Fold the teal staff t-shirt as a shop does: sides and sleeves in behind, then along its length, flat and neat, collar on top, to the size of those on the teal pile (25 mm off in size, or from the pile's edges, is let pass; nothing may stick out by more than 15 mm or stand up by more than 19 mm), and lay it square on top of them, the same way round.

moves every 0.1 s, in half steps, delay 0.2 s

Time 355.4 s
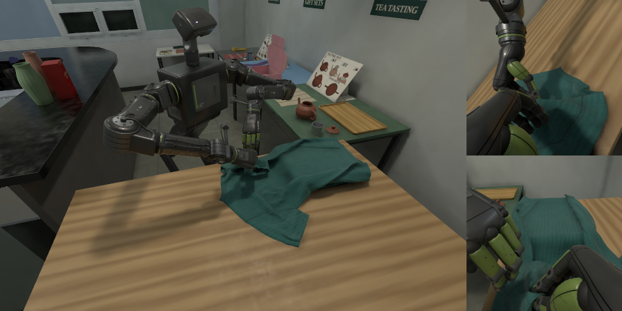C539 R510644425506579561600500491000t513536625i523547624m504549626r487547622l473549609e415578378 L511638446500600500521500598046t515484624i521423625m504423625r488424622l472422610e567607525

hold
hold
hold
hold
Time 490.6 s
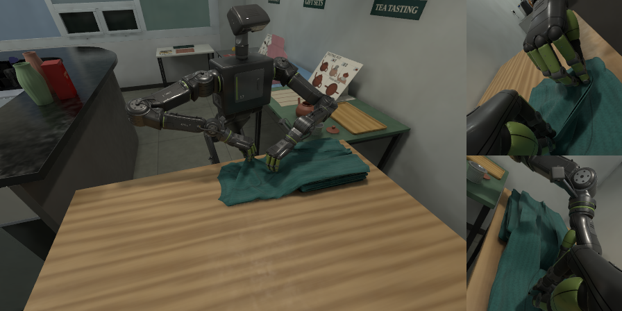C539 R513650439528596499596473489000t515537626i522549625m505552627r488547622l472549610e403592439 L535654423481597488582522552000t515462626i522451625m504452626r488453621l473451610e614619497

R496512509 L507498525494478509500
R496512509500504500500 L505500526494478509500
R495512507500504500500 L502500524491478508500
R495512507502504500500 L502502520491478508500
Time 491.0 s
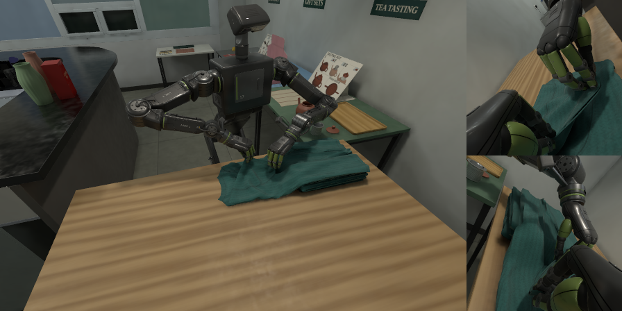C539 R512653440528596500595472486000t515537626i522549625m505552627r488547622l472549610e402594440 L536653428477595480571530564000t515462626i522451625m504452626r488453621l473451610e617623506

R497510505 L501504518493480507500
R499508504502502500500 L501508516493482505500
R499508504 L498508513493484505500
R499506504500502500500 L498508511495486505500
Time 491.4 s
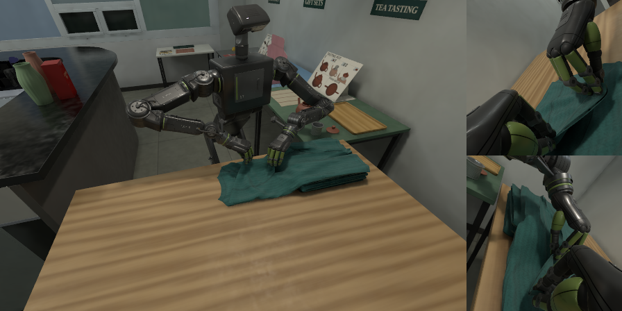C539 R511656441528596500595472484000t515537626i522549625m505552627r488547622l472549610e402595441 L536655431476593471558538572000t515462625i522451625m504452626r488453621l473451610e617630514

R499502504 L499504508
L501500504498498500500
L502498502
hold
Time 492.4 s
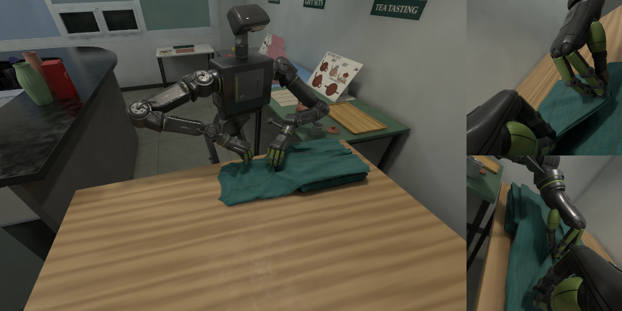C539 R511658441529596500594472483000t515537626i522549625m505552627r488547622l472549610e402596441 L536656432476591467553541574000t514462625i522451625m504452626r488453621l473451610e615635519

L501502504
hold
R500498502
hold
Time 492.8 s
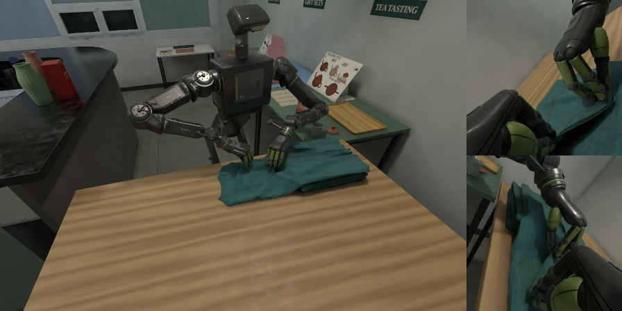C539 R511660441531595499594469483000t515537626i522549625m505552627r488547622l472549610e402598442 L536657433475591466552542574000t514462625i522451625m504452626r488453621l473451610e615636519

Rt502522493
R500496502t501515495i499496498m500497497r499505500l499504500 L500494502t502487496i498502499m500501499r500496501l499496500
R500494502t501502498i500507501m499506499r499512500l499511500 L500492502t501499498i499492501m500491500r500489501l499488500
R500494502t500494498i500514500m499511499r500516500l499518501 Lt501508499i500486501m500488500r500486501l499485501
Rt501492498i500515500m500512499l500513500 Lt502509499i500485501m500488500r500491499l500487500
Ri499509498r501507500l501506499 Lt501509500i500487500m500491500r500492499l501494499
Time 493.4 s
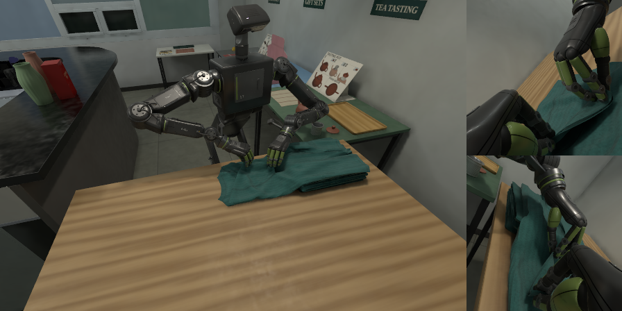C539 R511660441531595499594469483004t515537625i521554627m504557626r487557622l471559610e401597442 L536657433475591466552542574003t514463624i521446627m504444626r488443622l471441610e615635519

Rt500496500i500505499m500503500l501502499 Lt500504500i500495499r500495500l501497499
hold
Rm500499500r500501500
R498496502 L503496504
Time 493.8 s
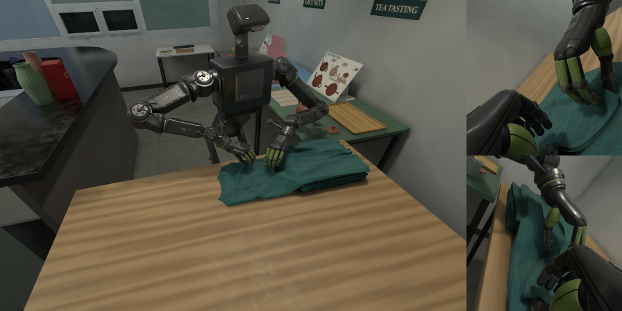C539 R511660441531595499594469483021t515529624i521564625m504565625r488564622l472566609e401597442 L536657433475591466552542574021t515471624i521436625m504435626r488435622l472434609e615635519

R492486503499500504500 L508486511502500498500
R485476505499500508500 L513476518504502497500
R480466502502500512500 L518468523505504495500
R479462496502502514500 L523464526507504495500e530460499
R480458489504504513500 L529458523509504492500e534452496
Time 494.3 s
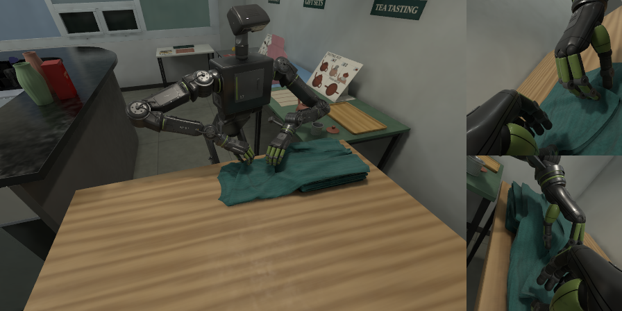C539 R508656441527596499595473483020t515529624i521565625m504564625r488565622l472567609e399593443 L538653435476592468554540574021t515471624i521436625m504435626r488435622l472434609e618632520

R480456481507506515500 L532456523513504492500
R481452475509508517500 L534454522514506489500
R481452471511510516500 L534452522514506489500
R480450469511510514500 L538452520514506489500
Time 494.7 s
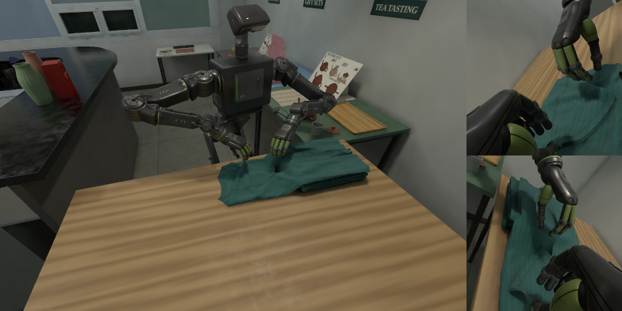C539 R503648438516599502597485479020t515529624i521565625m504564625r488565622l472567609e397589445 L545645440481595476558531575021t515471624i521436625m504435626r488435622l472434609e625621519

R480450467509510515500 L540452519514506487500
R480452467509510515500 L542452519514506487500
R480454467508508513500 L542454519512506490500
R480456467508508511500 L542458519511504492500
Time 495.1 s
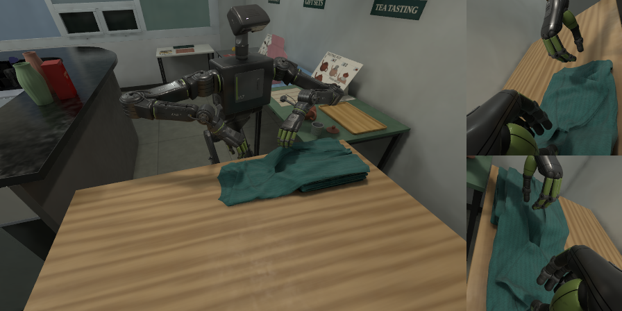C539 R498637431505600508596498471020t515529624i521565625m504564625r488565622l472567609e398586445 L553634445489599487564517575021t515471624i521436625m504435626r488435622l472434609e630609518

R482458467508508511500 L540460517511504492500
R485462470508508509500e510484488 L539462515509504492500e504480501
R485466472506506509500 L535464514507502493500e510472508
R487470474503504508500 L531472513507502493500
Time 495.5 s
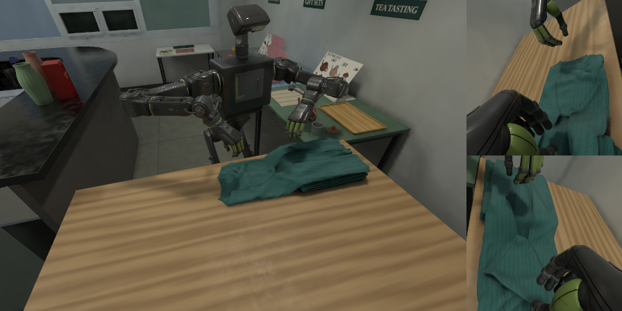C539 R493628423497599515594508465020t515529624i521565625m504564625r488565622l472567609e399584443 L563625448495600495567507574021t515471624i521436625m504435626r488435622l472434609e632603519

R490476479503504506500 L526476512505502495500
R494484489 L516486507504502497500
hold
hold
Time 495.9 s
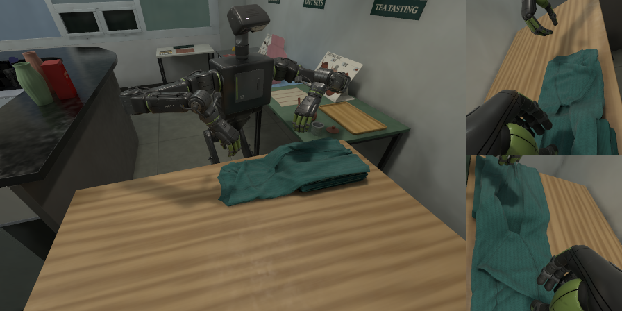C539 R491622418493598518592513463020t515529624i521565625m504564625r488565622l472567609e401582441 L569620451499600500569501573021t515471624i521436625m504435626r488435622l472434609e633598521

hold
hold
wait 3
R501504496500496500500t500505500i500497500m500496500r500495500l500495500 L482504499500502500500t500495500i500505500m500506500r500505500l500505500
R504512487498492498500 L463510497500504500500
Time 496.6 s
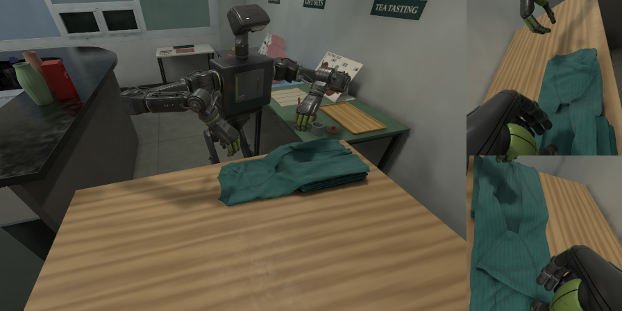C539 R491622417493598518592513463020t515529624i521565625m504564625r488565622l472567609e401582441 L570620451500600500569500572021t515471624i521436625m504435626r488435622l472434609e633598520

R505516483496490499500i500497500m500495500r500495500l501494500 L452512494500506500500t500495500i500505500m500506499r500506500l500505500
R505516483496490499500t500504500i500497500m500495500r500495500l501496500 L446514493500506500500t500496500i500505500m500504499r500505500l500504500
R505518483495488497500i500497500m500496500l500497500 L440516494500508500500t500496500
R507520481493488497500t500504500i500497500 L436518495500510500500t500498499i500502499m500501500
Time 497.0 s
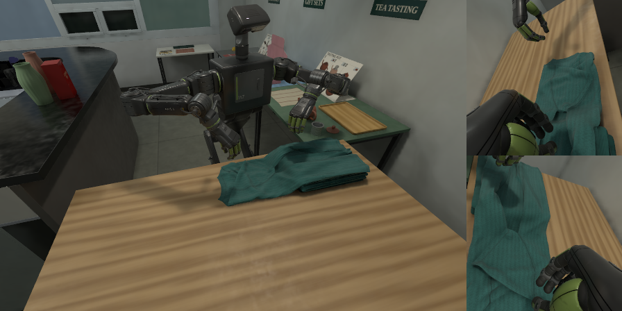C539 R492626414492599515594512469011t515534624i521561625m504558625r488559622l473560609e402583440 L560623449500600500572500570009t515466624i521442626m504442625r487442622l472440609e630600513

R508522478493486497500i500496500 L432520492498510500500t501491497i499505498m500503499
R508526478493486497500t500501500i500501500 L429522490498508500500t500497499i500502499m500501500
R508528476493486497500t501506498i500498499m500498499 L427524491500510500500t500493498i500504499m500501499
R508530478495486497500t500502500i500499500m500499500 L425528491500510500500t501490497i500506498m500502499
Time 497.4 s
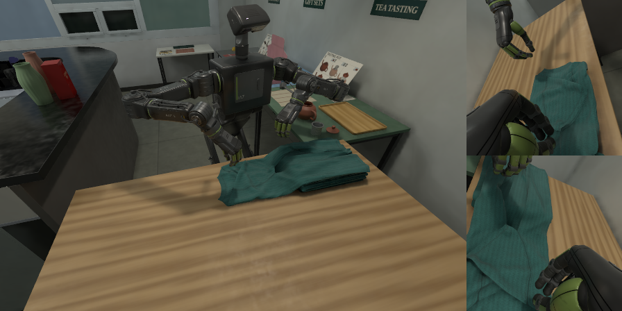C539 R493631408493599510597509478004t515538624i521557625m504556625r488556622l472558609e404584438 L545628447500600500576500564000t516459623i521446624m504445624r488444622l472441609e623603501

R508530478495484495500t500506498i500497499 L423530489498510500500
R510530476493484495500t501508497i499495499m500498499 L421528488498512500500t501495498i499503499m500501500
R510532476491486496500t500497501i500499501m500501500 L421528488500512502500t500506502i500497501m500498501e446512451
R510532478493486495500 L421530488500512502500i500498501m500498502
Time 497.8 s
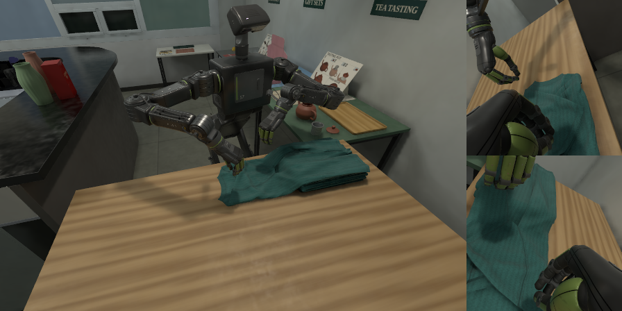C539 R495639402496600506599505490000t516544622i521555624m504555625r488556622l472558609e407586435 L527634444501600500582499558000t515456622i521447624m504447624r488444622l472441609e613607489

R511532480495486495500 L421532488498512500500t500505502m500498501
R511532480495486495500 L423534489498510500500
R509534484495490497500 L431536490498510500500
R508534488496492499500e514508489 L437536491498510500500
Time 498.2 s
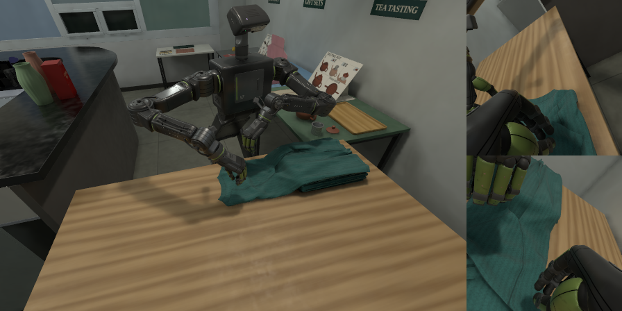C539 R497646397499600502600501501002t515539624i521555626m504556625r488556622l472558609e410590432 L509642441500600501587499550003t515462624i521444625m504444625r488444622l472441609e599610480

R507534493498494498500e514504489 L446538493498508502500
R505532495500494500500e513512492 L454540494500506502500
R503532495500496500500e509512494 L462544495500506500500
R504532497e509510494 L469546497
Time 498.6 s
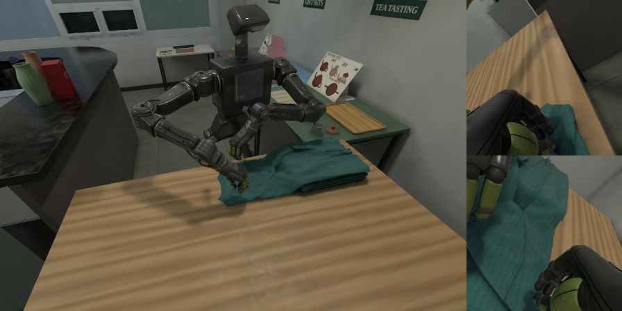C539 R499655394500600500600500506002t515539624i521555626m504556625r488556622l472558609e413592430 L497651438500600501590500544003t515462624i521444625m504444625r488444622l472441609e589615476

R502528500498498500500e508512497 L475544498498504500500e481508495
R502522502 L482538499e486494492
R502512502 L492522501e493492495
hold
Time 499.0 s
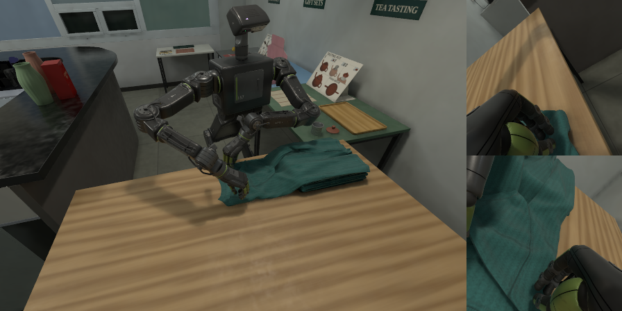C539 R499661393500600500600500508002t515539624i521555626m504556625r488556622l472558609e415594429 L491661437501600500591499542003t515462624i521444625m504444625r488444622l472441609e584617475

L502498502
hold
hold
hold
R500496502
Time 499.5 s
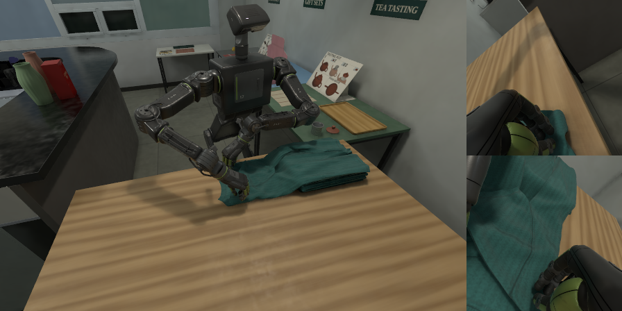C539 R499662393500600500600500508002t515539624i521555626m504556625r488556622l472558609e415594429 L491662437500600500591500542003t515462624i521444625m504444625r488444622l472441609e584616474

R500494502 L501496504
hold
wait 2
R500516502 L500518502
R500530502 L500534502
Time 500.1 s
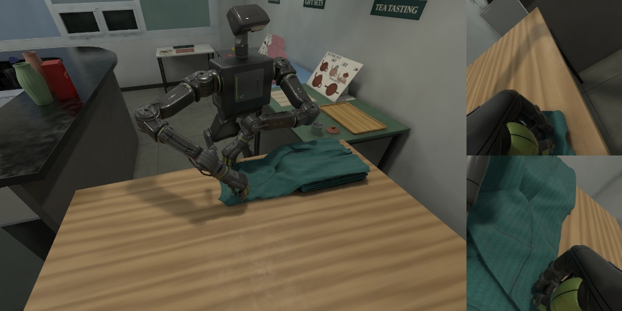C539 R499662393500600500600500508002t515539624i521555626m504556625r488556622l472558609e415594429 L491662437500600500591500542003t515462624i521444625m504444625r488444622l472441609e584616474

R500522502 L500524502
hold
R500500502i500501500
Rt500499500 Li500498500m500499501
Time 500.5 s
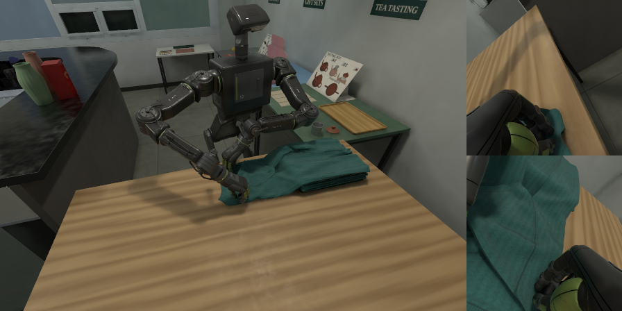C539 R499666393500600500600500508002t515538624i521555626m504556625r488556622l472558609e416596429 L490666437500600500591500542002t515462624i521445625m504445625r488444622l472441609e583618475

Rm500500501
R500502502t499499500 Li500498501
R500504502
Li500498501
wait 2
L502492502m500498501
Rr499500499 L500480502i500497501
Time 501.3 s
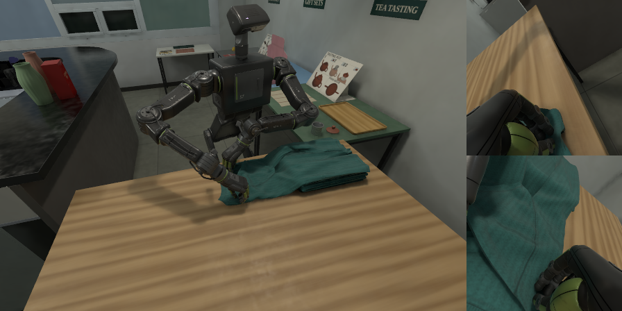C539 R499666393500600500600500508003t515538624i521555625m504555625r488556622l472558609e416596429 L490666437500600500591500542002t515462624i521445625m504445625r488444622l472441609e583619475

Ri499502500m499501500 L494474501m500499500
L486474500i500501500
Rm500502501 L476480500m500501499
Rr501500501 L469490497m500501500
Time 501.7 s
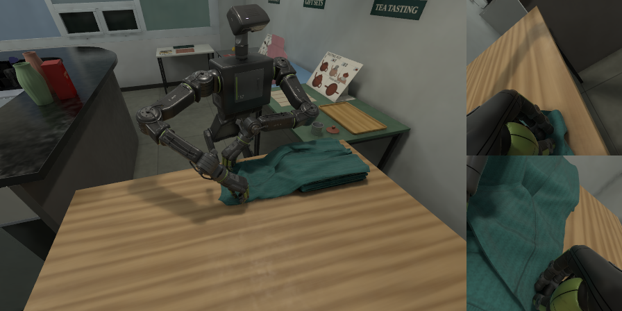C539 R499666393500600500600500508003t515538624i521555625m504555625r487556621l472558609e416596429 L490662437500600500591500542004t515462624i521442626m504443626r488444622l472441609e582616474

Ri500501501 L475506498
Ri501501501 L486520500
L496528501
L498530502
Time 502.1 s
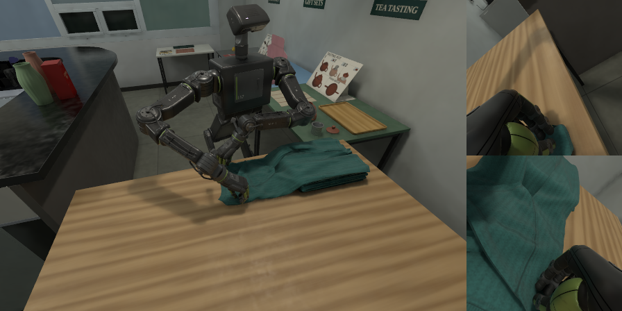C539 R499666393500600500600500508003t515538624i520556625m504556625r488556622l472558609e416596429 L484662436501600500591499542003t515462624i521444626m504444626r488444622l472441609e577617473

Rt499499501 L500518502
L500506502
Li500499500
hold
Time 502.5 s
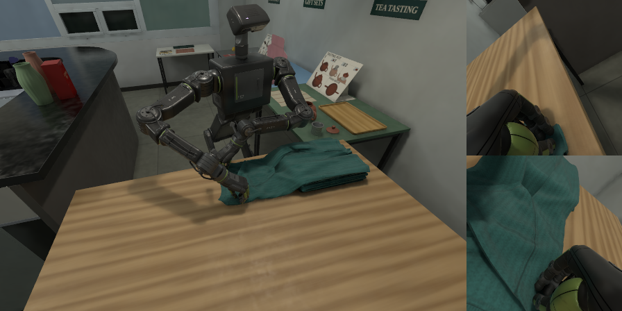C539 R499666393500600499600500507003t515538625i521556625m504556625r488556622l472558609e416596429 L483666436500600500591500542003t515462624i521445626m504445625r488444622l472441609e576619473

Lm500499500
Rt499499500
hold
R498504500 L499506504
R497504496 L495506505i500498500
R497504492 L489506504t500499500
R494504489t499498500 L485506505
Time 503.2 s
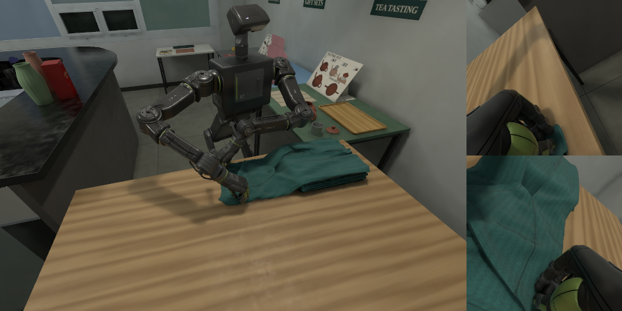C539 R499666393500600500600500508003t515538625i521556625m504556625r488556622l472558609e416596429 L483666437500600500591500542003t514463624i521445625m504444625r488444622l472441609e576619473

R492504487 L483506507
R492504487r499500500 L481506507t502498500i501499501
R493504485t499498500 L479506508t503498500
R493504485m500501500 L481506507
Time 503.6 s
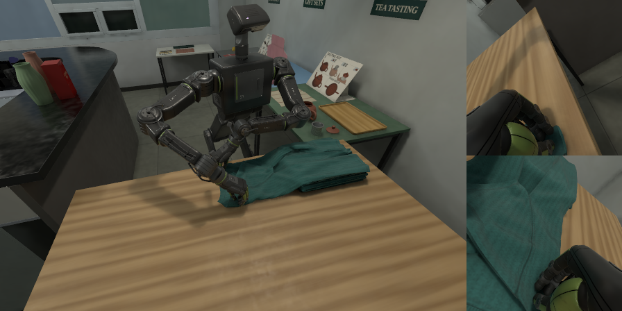C539 R498666390501600500600500508003t515538624i521556625m504556626r488556622l472558609e417596428 L479666437500600500591500542004t513463625i521444625m504444625r488444622l472441609e572619473

R494504487 L481506509t504498500
R494504489 L485506509
R494504491 L489506508t505497500
Rm499501500r501500500 L493506505i500498501
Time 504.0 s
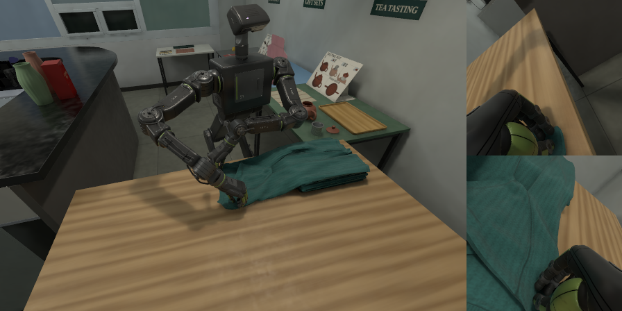C539 R497666387501600500600499508003t515538624i521556626m504556625r487556622l472558609e418597428 L475666438501600499591500542003t513463625i521445625m504444625r488444622l472441609e569619472

hold
R498504498t499498501 Lt505498499
hold
Rm500500501 Lt505499499i500497501
Lm499499501
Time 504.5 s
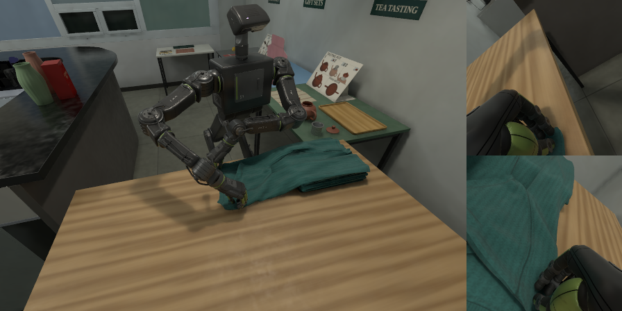C539 R497666386500600500600500508003t516538624i521556626m503557625r488556622l472558609e418597428 L474666438500600499591500542001t515461624i521446625m504444625r488444622l472441609e568619472

Rm501500501 Li500496501
Ri499500500
R498498500t498484500i499514500m501513500r500508499l500508500 L501494506t503513500i499482500m500485501r500492499l501491500
R496486501t498474499i499520499m501523499r500514500l500515500 L501472506t503523500i499472499m500480500r500486500l500483500
R498474502t499473499i499524499m501523499 L505454503t502525499m501481499
R501464504t500486499i500512499m500511499r500511500l501510500 L509446504t498513499i501494499m501491499r500490500l500490500e510470488
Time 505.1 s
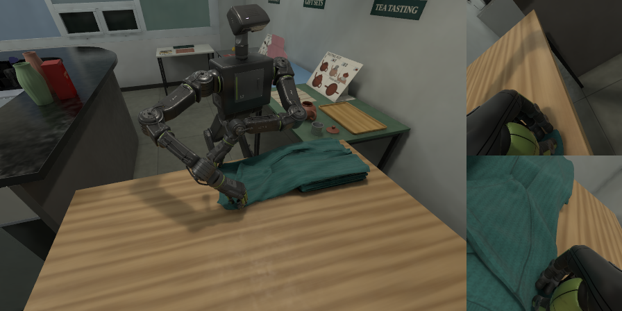C539 R496665386500600500600500507027t514526625i520567625m505568625r488563621l472566609e418596428 L474664438500600500591500542026t519472624i520430626m503432626r487437621l473433609e569618472

R503458504t501501500i501501500m499500500l500506500 L524446508t496501500i501504500m500499500r500493500e525470491
R505456505t501507501i501496501m499495501r500504500 L545450512t496496501i501506501e542470497
R507454507500500502500i501496501 L565454513500498500500e563456499
R510454508501500504500 L580458514500496500500m500501500e576456507
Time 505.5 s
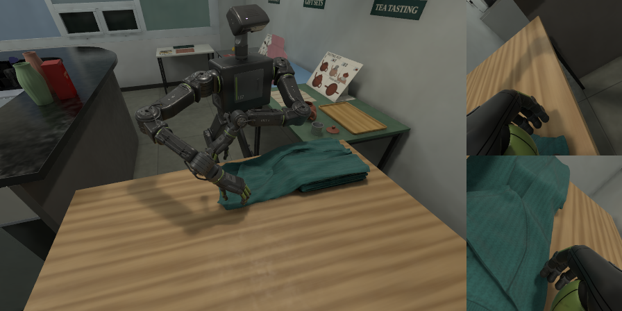C539 R497657386500600500600500508046t515516624i521577625m504577625r488574621l472577609e416594428 L479653439500600500591500542043t516483624i521424625m504425625r487426622l473423609e575612470

R512454512501500504500t500502500 L584460517502494500500e578472518
R514454512499500504500 L580462518e571480524
R514454510499500504500 L574466517500494500500e563480525
R512456510 L570468516500492500500
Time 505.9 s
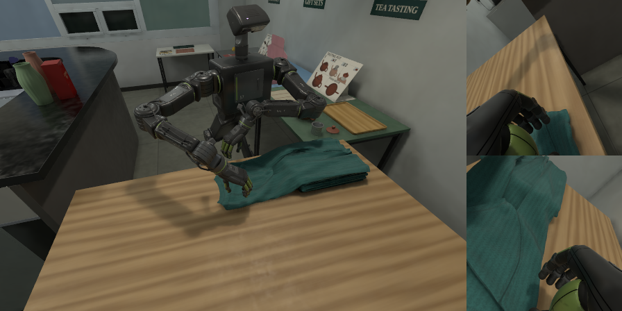C539 R499647388497600499600503507040t515519625i521575625m504574625r488575622l472577609e417590428 L497644442500600500589500545040t515481624i521426625m504426625r487425622l473423609e592605474

R512458508501500504500 L564470515500492500500
R514462508 L559474514500492500500e544500531
R514468508500498502500 L555480514502492500500e538504530
R511472506500498502500 L547484514502492500500
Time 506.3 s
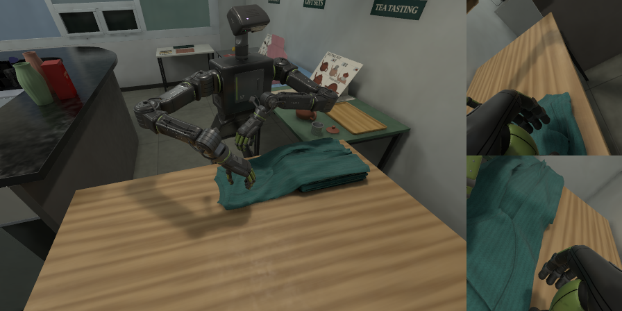C539 R501639389495600500600505507040t515519625i521575625m504574625r488575622l472577609e418587426 L512638445499600500586501550040t515481624i521426625m504426625r487425622l473423609e604603481

R507478505500500502500 L532488508
L515494503500498498500
hold
hold
